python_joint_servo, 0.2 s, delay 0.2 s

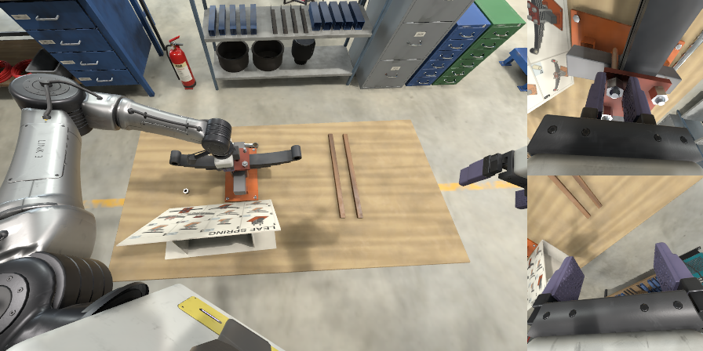R joints 116 54 -113 98 -76 86 -139, 530 -330 1237, 0 0 -100, 0 -100 0, 94. L joints 81 58 -110 120 72 -69 10, 411 271 987, 0 0 -100, 83 55 0, 26. Torso joints 470. Base. Camera 211 26 1594, 33 17 -93, 46 -89 0
right.servo_j([2.020, 0.944, -1.971, 1.719, -1.319, 1.507, -2.427])
right.gripper.move(0.094)
left.servo_j([1.421, 1.004, -1.914, 2.086, 1.252, -1.208, 0.168])
left.gripper.move(0.026)
torso.move(0.470)
base.move(0.000, 0.000, 0.000)

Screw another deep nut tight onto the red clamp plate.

right.servo_j([2.018, 0.944, -1.972, 1.720, -1.321, 1.504, -2.426])
left.servo_j([1.340, 1.015, -1.818, 2.085, 1.231, -1.253, 1.037])
torso.move(0.472)
